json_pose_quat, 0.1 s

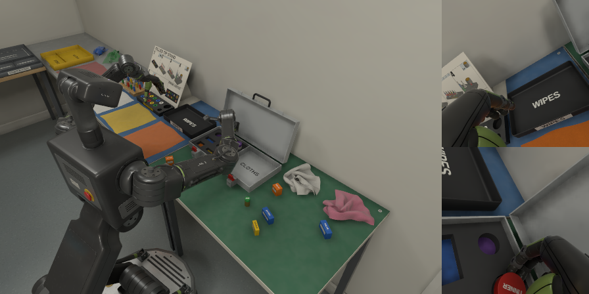R 672 -32 37, 0 -1 -100, 88 48 0, 38, tips 15 15 125, 24 68 125, 6 68 125, -10 43 56, -22 42 51. L 514 301 246, 0 0 -100, -100 0 0, 96, tips 15 12 123, 21 -106 124, 4 -106 125, -13 -107 122, -28 -104 102. Base. Camera -298 -767 937, 61 49 -62, 61 -79 -2
{"right": {"position": [0.672, -0.032, 0.037], "rotation": [0.004, 0.509, 0.861, -0.003], "gripper": 0.038, "thumb": [0.015, 0.015, 0.125], "index": [0.024, 0.068, 0.125], "middle": [0.006, 0.068, 0.125], "ring": [-0.010, 0.043, 0.056], "little": [-0.022, 0.042, 0.051]}, "left": {"position": [0.514, 0.301, 0.246], "rotation": [0.001, 0.707, -0.707, 0.000], "gripper": 0.096, "thumb": [0.015, 0.012, 0.123], "index": [0.021, -0.106, 0.124], "middle": [0.004, -0.106, 0.125], "ring": [-0.013, -0.107, 0.122], "little": [-0.028, -0.104, 0.102]}, "base": [0.000, 0.000, 0.000]}

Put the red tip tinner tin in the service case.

{"right": {"position": [0.673, -0.032, 0.037], "rotation": [0.003, 0.509, 0.861, -0.004], "gripper": 0.023, "thumb": [0.017, 0.026, 0.124], "index": [0.024, 0.063, 0.124], "middle": [0.006, 0.063, 0.123], "ring": [-0.010, 0.043, 0.055], "little": [-0.021, 0.042, 0.051]}, "left": {"rotation": [0.000, 0.707, -0.707, -0.001]}}
